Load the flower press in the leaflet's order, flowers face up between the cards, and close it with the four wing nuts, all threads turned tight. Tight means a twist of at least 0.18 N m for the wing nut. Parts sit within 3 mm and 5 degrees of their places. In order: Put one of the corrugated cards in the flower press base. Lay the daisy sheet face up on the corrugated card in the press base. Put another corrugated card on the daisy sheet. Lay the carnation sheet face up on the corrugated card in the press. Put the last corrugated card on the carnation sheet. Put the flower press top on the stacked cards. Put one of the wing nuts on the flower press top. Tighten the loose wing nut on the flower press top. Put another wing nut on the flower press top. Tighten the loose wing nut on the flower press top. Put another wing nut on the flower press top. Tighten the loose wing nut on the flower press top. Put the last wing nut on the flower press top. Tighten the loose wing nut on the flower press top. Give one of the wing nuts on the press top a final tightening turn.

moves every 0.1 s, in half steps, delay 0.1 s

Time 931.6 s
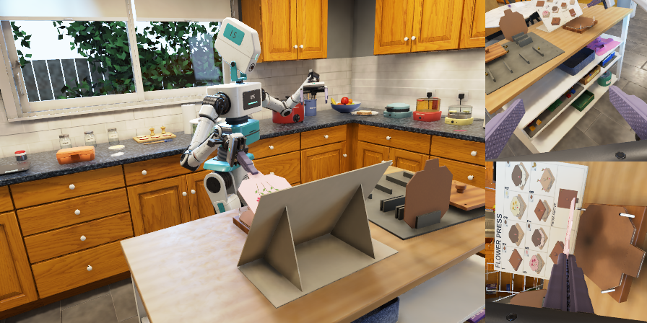C515 R504590530544543421479590537001e431601630 L600554737483550415402503521128e568572827

R500508500
R501518497
R501532497499498498500
R501540497
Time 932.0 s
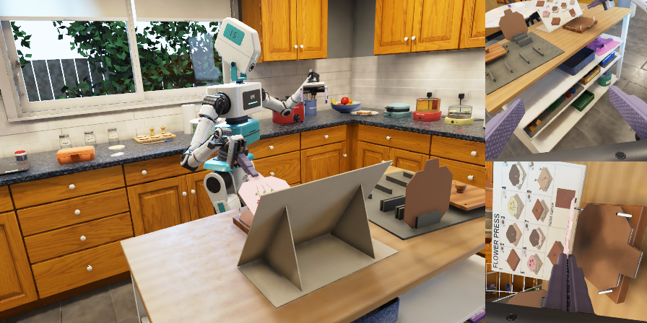C515 R504594529544542421480591537001e430602631 L600554737483550415402503521128e568572827

R500544500
R499544503e503516524
R497546507e502518529
R493554511e497516533
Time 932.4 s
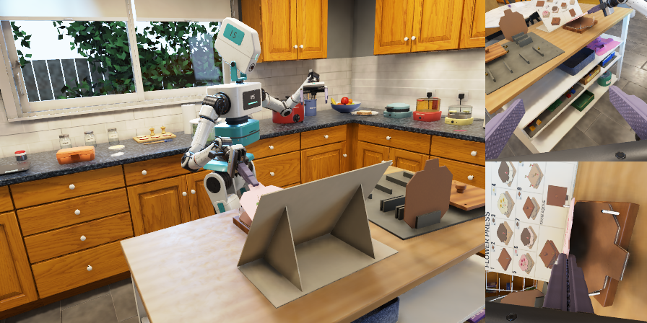C515 R504602529545541421480591536001e430605635 L600554737483550415402503521128e568572827

R493560511e495512529
R494556509506500501507e498508523
R497550507507500503500
R498542504507500503507
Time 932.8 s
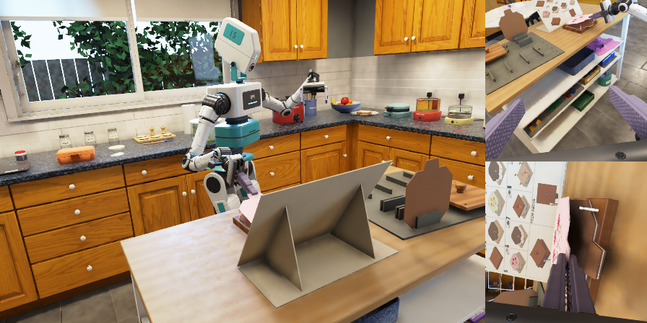C515 R503612532545539420481592534004e430608643 L600554737483550415402503521128e568572827

R498532504
R500518500504500502510
R500512500504500502500
hold
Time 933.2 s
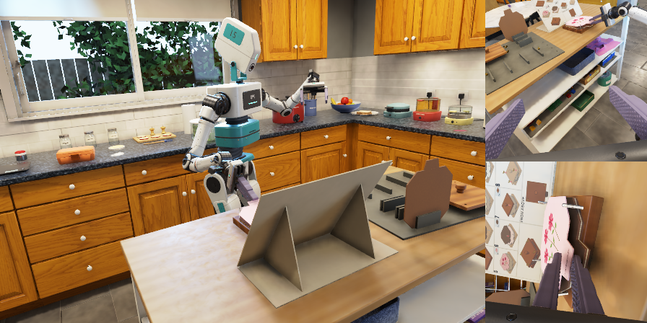C515 R503618532545542421480591537015e430609645 L600554737483550415402503521128e568572827

hold
hold
hold
R500498500
R500496500
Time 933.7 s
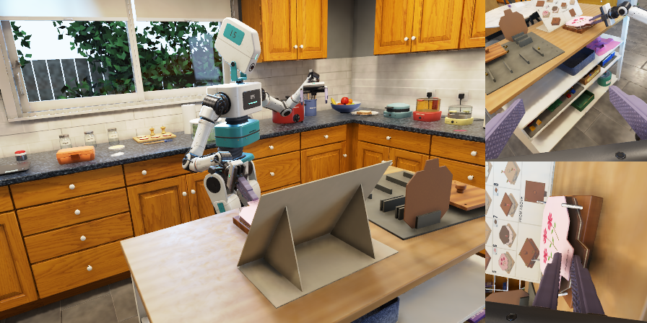C515 R502618532545542421480591537015e430609644 L600554737483550415402503521128e568572827

hold
hold
hold
R497502507
R491500515
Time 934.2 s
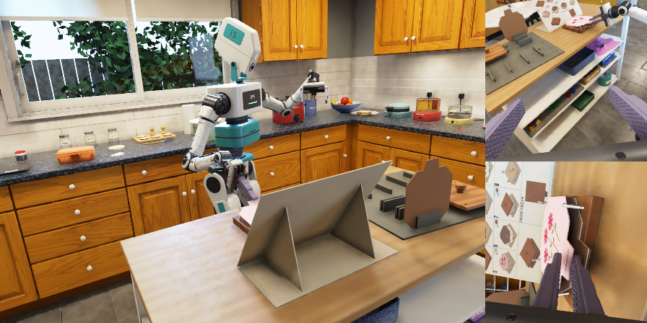C515 R502617533545542421480591537015e429609645 L600554737483550415402503521128e568572827

R481494530
R474484545
R464466548502502499500
R459450540503504501517
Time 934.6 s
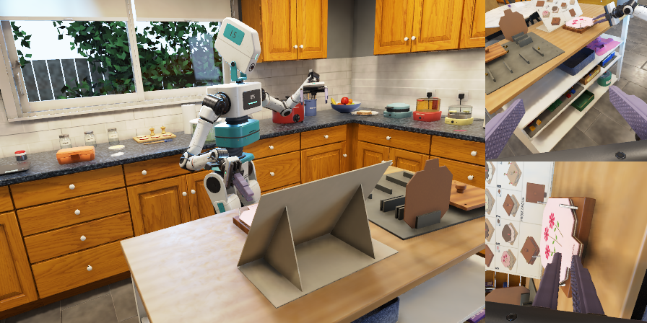C515 R496613541544542421480591538015e423608652 L600554737483550415402503521128e568572827

R454436502509506504500e478480476
R451428462515510505500e490468426
R451424432519514505500
R454424418522518505500
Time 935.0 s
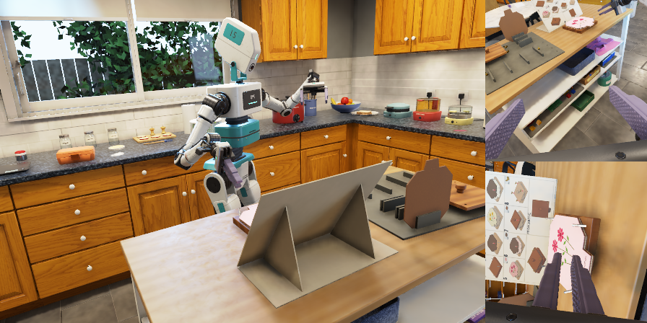C515 R487601538539550422480587546025e420604645 L600554737483550415402503521128e568572827

R461422414526520508500
R471422415527522509500
R488426427527522509500
R504434441527520509500
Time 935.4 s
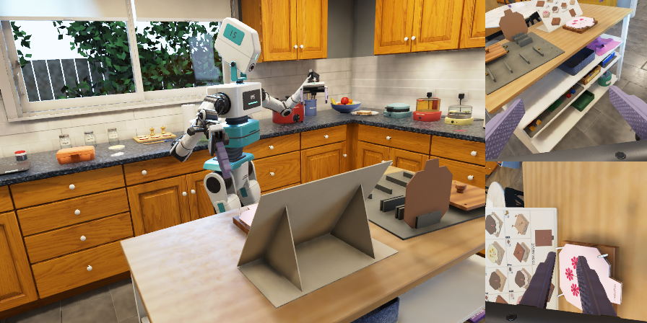C515 R480582518522568431485573567032e424578612 L600554737483550415402503521128e568572827

R511442453523518507500
R512460469517514504500e501366460
R516478483512508504500e488362481
R519486488509506504500e490338499
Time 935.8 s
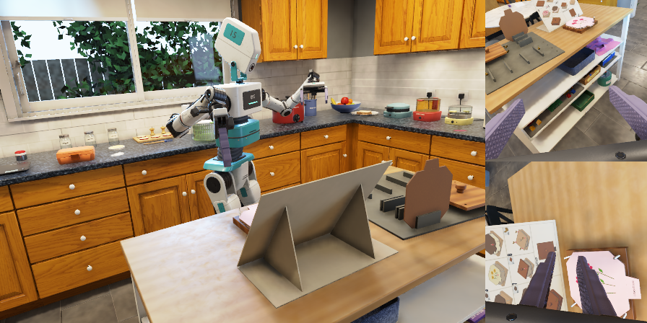C515 R482573511512579440490561578032e425547601 L600554737483550415402503521128e568572827

R509486488508510502500e510350505
R517488489510508501500e539388502
R521488489510506501500e551420499
R524486490510506501500e557440497
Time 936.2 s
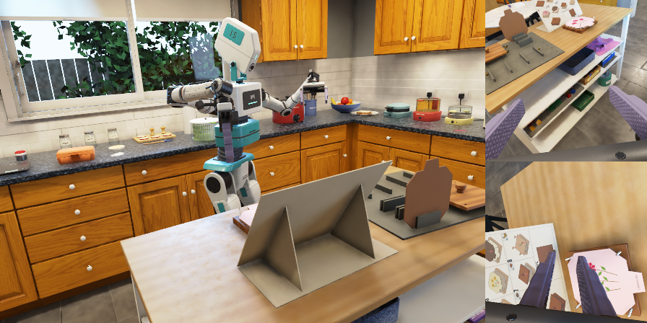C515 R485569508506583445495556583032e432519602 L600554737483550415402503521128e568572827

R528484492511508503500e567460494
R531486493511508503500
R526494496508506502500
hold
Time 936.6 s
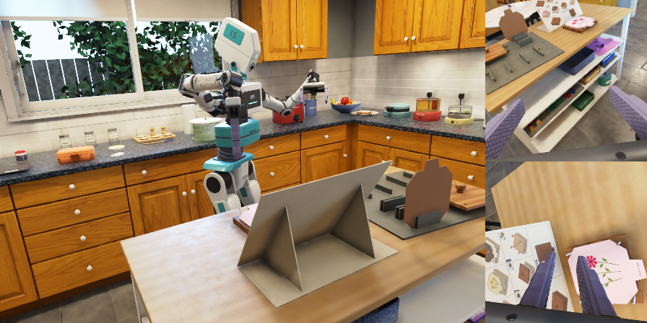C515 R491566506501587451499549587032e446512600 L600554737483550415402503521128e568572827

hold
hold
hold
hold
hold
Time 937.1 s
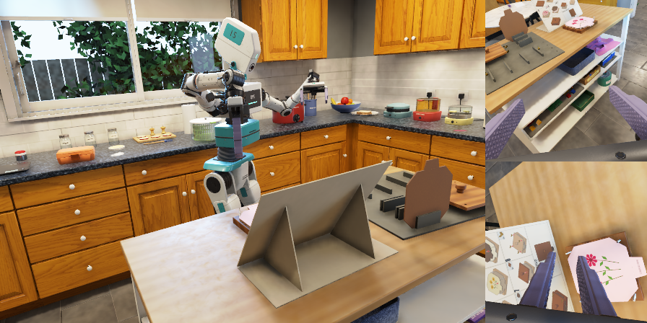C515 R491566506501587451499549587032e446512600 L600554737483550415402503521128e568572827

R500502500
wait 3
B502500502
B510500507
B522500514
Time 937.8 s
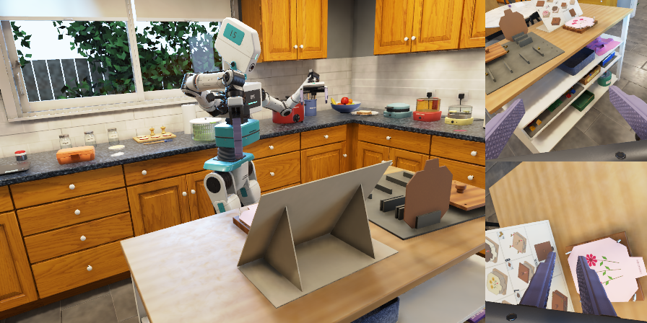C515 R492566506502587451499549587032e447512600 L600554737483550415402503521128e568572827

B534501522
B544501529
R504500500 L503502501 B552502535
R504500500 B558502540
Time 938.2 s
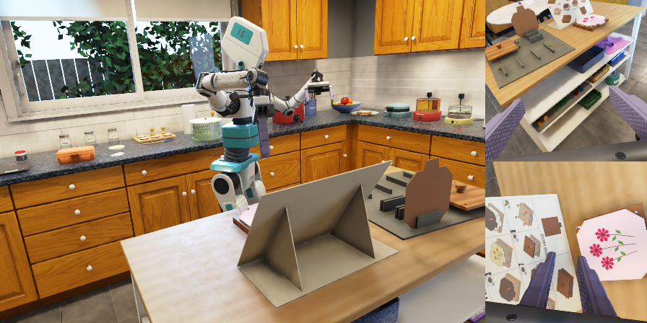C515 R523566500505587451492549587032e476512589 L614554739490550414401503513128e576572826

B562502542
B564502543
B563503543
L499500503 B560503542
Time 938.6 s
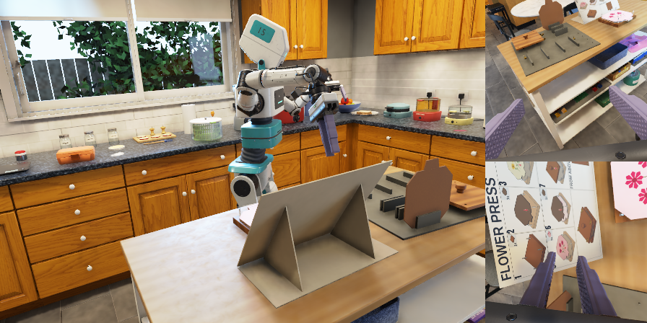C515 R578567496511587453481549585032e520512577 L636554744501550414400503500128e588572826

B556502538
B549502533
B539501527
R496498500 L497498499 B529501520
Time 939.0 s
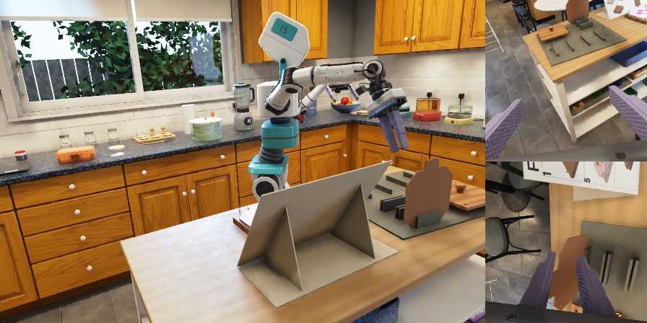C515 R625567498516587454471549583032e556512573 L655554752511550414401503489128e597572827

B518500512
R494500499
R494500499
L496498498
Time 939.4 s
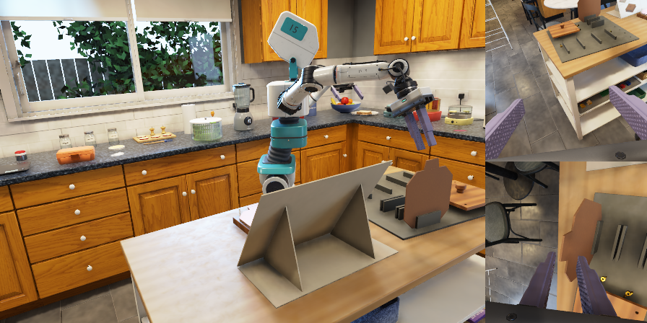C515 R638567500518587455469549582032e563512572 L660554754513550415401503486128e599572827

hold
hold
hold
hold
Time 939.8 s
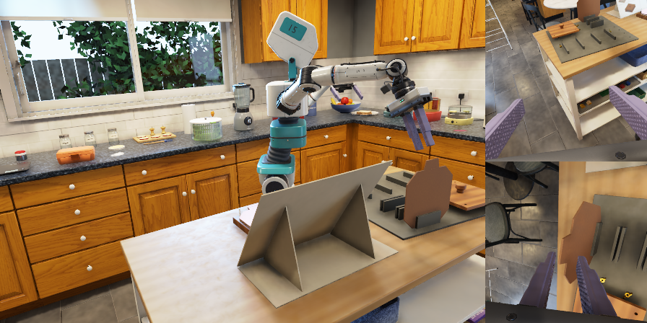C515 R637567500518587455469549582032e562513572 L660554754513550415401503486128e599572827

R502508496
R504518491
R506532482
R510542478
